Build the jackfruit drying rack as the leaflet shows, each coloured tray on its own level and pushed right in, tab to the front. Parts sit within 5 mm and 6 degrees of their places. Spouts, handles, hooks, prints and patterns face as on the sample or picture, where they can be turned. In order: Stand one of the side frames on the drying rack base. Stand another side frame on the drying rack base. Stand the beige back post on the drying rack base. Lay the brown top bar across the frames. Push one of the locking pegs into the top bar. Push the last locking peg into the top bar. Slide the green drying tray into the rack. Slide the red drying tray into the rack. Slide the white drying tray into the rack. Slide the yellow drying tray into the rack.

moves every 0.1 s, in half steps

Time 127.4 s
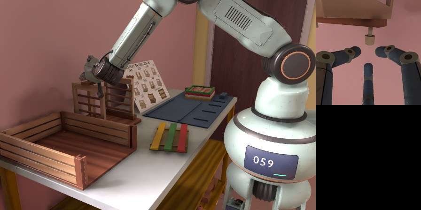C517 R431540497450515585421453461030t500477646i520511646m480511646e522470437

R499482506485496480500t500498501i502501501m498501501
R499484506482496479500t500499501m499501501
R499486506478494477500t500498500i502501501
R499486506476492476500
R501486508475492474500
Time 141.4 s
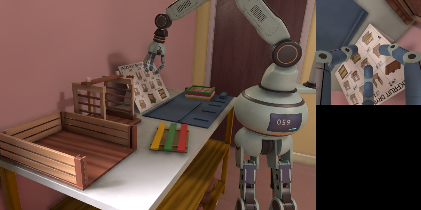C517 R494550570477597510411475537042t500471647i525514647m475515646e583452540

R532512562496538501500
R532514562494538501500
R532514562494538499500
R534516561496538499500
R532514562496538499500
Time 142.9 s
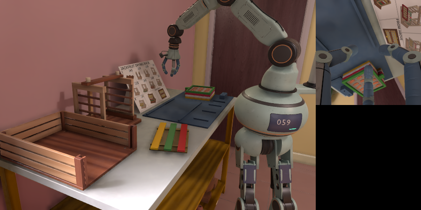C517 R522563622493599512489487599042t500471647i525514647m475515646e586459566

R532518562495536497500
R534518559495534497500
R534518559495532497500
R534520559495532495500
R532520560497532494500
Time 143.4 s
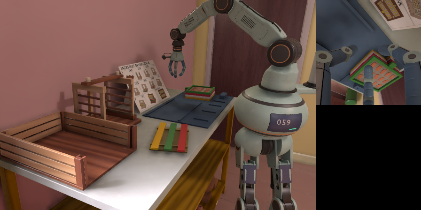C517 R531568638500600508520492598042t500471647i525514647m475515646e587466577

R532520558497532494500
R534520559497532494500
R534522559497532496500
R534524557497532496500
R536524557497530494500
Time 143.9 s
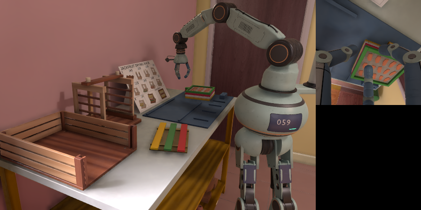C517 R541574654506600503548494587042t500471647i525514647m475515646e588477589

R536524557497530494500
R535526555497530494500
R535528553499530494500
R535532551499528494500
R534534547499524494500
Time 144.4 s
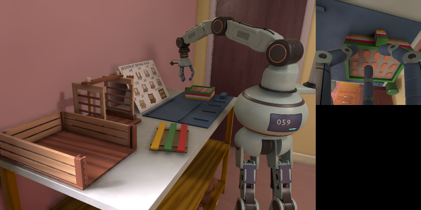C517 R551581668512599498570493571042t500471647i525514647m475515646e591494600

R535536539497520494500
R531532529497516496500
R521526519500510498500
R511514508
R503504504500502500500
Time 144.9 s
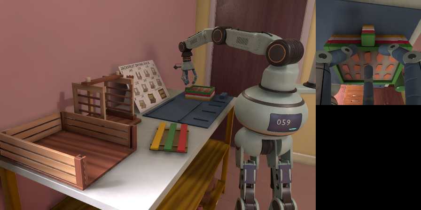C517 R557588674514599495577492563042t500471647i525514647m475515646e594506605

R500500500
hold
hold
R500506500
R500514500
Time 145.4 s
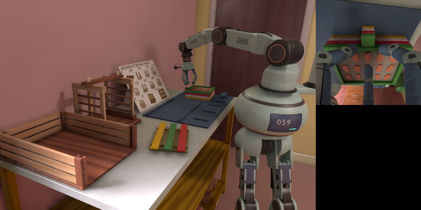C517 R557589674514599495577493563042t500471647i525514647m475515646e594507606

R500522500
R500526500
R500528500
R500526500
R500520500
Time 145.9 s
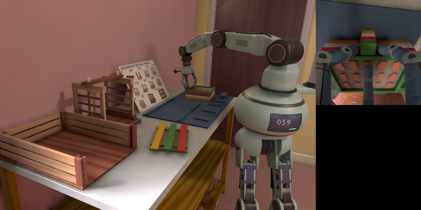C517 R557596674514599495577493563042t500471647i525514647m475515646e594511606

R500514500
hold
hold
Rt500505500i496498500m504498500
hold
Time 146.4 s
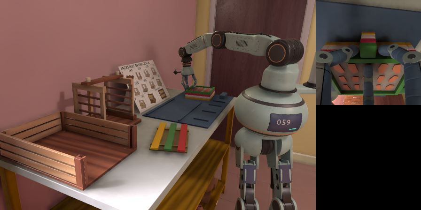C517 R557597674514599495577493563038t500473647i524514647m477514646e594512606

Rt500505500i496498500m504498500
Rt500505500i496497500m504497500
Rt500505500i496497500
Rt500501500i500499500m504497500
Ri500500499m504498500
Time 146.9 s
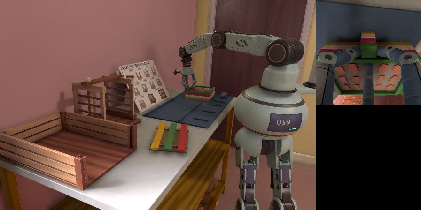C517 R557597674514599495577493563030t500477647i521513647m482510646e594512606

Rm504498500
Rt500500499m504498500
Ri500499500m504497500
Rm505497500
Rm505497500
Rt500506498i493496497m507496496
Rt500517493i479488489m520489487
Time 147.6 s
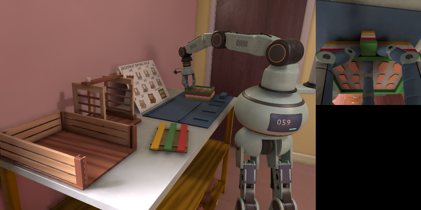C517 R557596674514599495577492563026t500477646i521512647m487507647e594512606

Rt500526486i468482478m530483475
Rt500528484i466480475m531482473
Ri467480476m530482474
R500492500
R500484500i468480476
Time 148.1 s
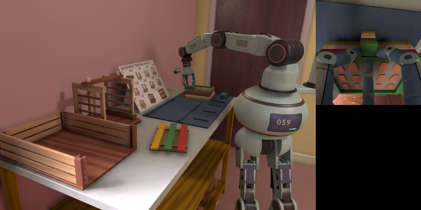C517 R557596674513599495577493563021t500480645i519512645m489507645e594511606

R500472500
R500464500
R500466500
R500470500
R500482500
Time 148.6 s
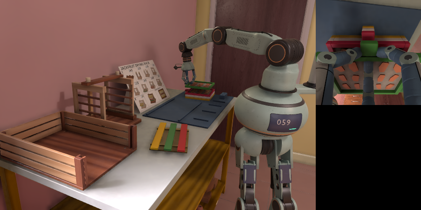C517 R557588674513599495577493563021t500480645i519512645m489507645e594506606

hold
hold
R498496486500496498500
R495494468500492498500
R492492449500484500500i469479476m530483475
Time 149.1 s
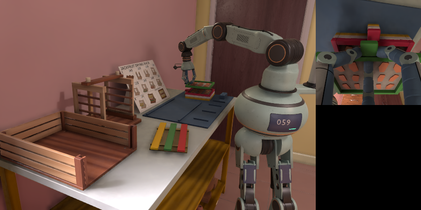C517 R556587669514599496574492566021t500480645i519512645m489507645e593501604

R493492434500478500500
R494492424500472500500
R489494423498468500500
R489498423498466500500
R487500421500464500500
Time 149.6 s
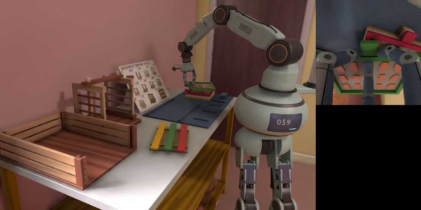C517 R553586649514599500552492585021t500480645i519512645m489507645e591480592

R487498421500464498500
R487498421498464498500
R487500421498464500500i468479476m529483476
R487500421500464500500
R487500421500464500500
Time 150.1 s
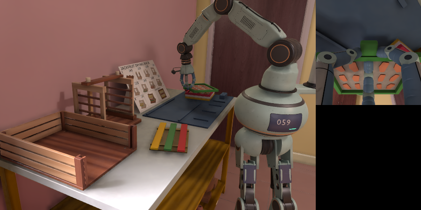C517 R550586628513599506520492598021t500480645i519512645m489507645e587468579

R485502421498464500500
R485502421498464498500
R485502423500464498500
R485500423500464500500
R485500423498464500500
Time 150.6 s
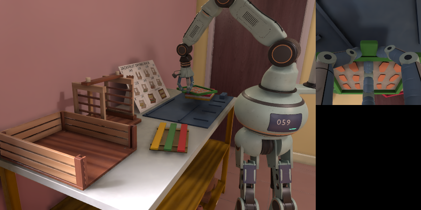C517 R545587606511599510486492599021t500480645i519512645m489507645e584460566

R485502423498464500500
R485502423500464500500
R485502423500464500500
R483502422500464500500
R484502424500466500500
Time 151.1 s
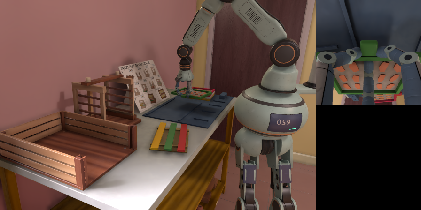C517 R541588585507599513453492588021t500480645i519512645m489507645e582456553

R484502426500466498500
R482502424500464498500t500527484i469478476m528483477
R482504424498464500500
R482502426498464500500
R484502426500464500500
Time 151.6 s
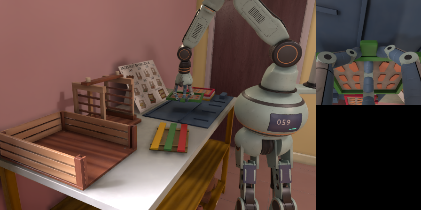C517 R536588564503599515427492567021t500480645i519512645m489507645e580454540

R482502424500464500500
R482504424500464500500
R480504424500464500500
R480502424500464500500
R479502422500464500500
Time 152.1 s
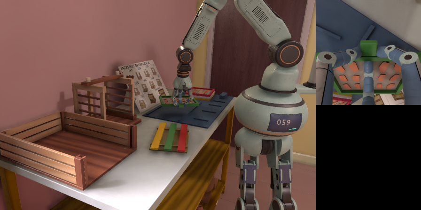C517 R530589543498599515408492538021t500480645i519512645m489507645e579454528

R477504423498462500500
R478504425498464500500
R478502427500464500500
R476502427500464500500
R474504427500464500500
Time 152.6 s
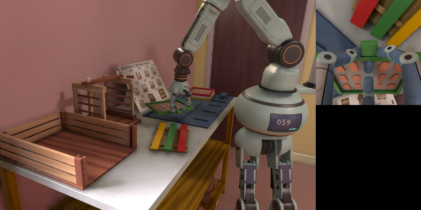C517 R524590523493599514400492505021t500480645i519511645m489507645e578456516

R472502428500464500500
R472502428500464500500
R470502430498464502500
R466502431498464502500i469477475m527483478
R463502433500464500500
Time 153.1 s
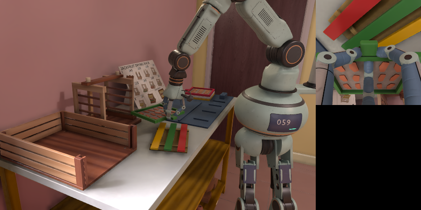C517 R515591503488599510405492471021t500480645i519511645m489507645e576460507

R459502438500466500500
R453500449500470500500
R451500459500474500500
R455500473500482502500
R463500486498488502500
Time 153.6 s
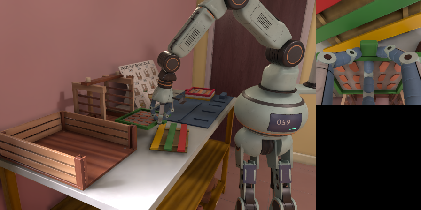C517 R503591492487599508414492449021t500480645i519511645m489507645e572468501

R479498495
R494498499
hold
hold
R494500503502500502500
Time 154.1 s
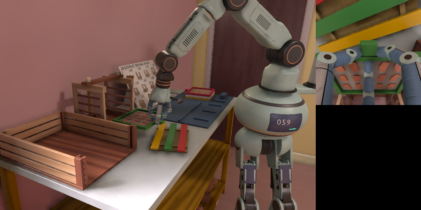C517 R501591491486599507415492448021t500480645i519511645m489507645e571469501

R487500506
R478498512
R468498517500500502500t500527483m527483479
R459500521
R450500526
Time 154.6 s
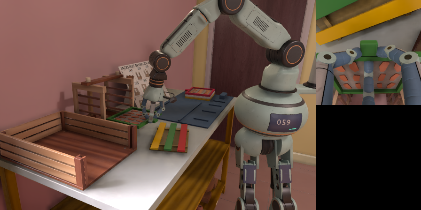C517 R493591496485599508415491448021t500480645i519511645m490507645e568472504

R442502532
R435502537
R431500538
R429500540
R429502538
